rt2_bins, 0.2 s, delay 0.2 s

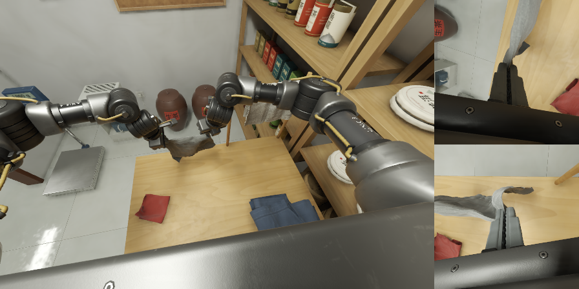R 584 -38 1080, 39 19 -90, 29 -95 -7, 2. L 581 154 1053, 36 -11 -93, -93 -4 -35, 3. Base. Head -9 54. Camera 122 -11 1624, 58 -9 -81, -15 -99 0

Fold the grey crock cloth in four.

0 128 128 128 128 128 128 249 128 128 128 128 128 128 246 128 128 128 128 128
